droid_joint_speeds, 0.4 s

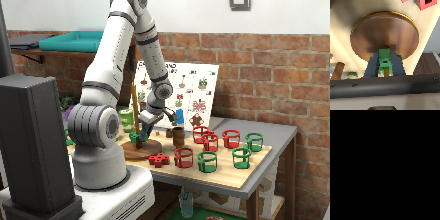R joints -9 36 121 55 32 -132, 495 167 81, -2 43 -90, -100 -4 0, 24. Torso joints 538. Camera -749 -794 714, 78 54 -32, 54 -84 -8

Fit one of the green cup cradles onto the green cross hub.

[0.00, 0.01, 0.00, 0.01, -0.01, -0.01, 0.69, 0.000]
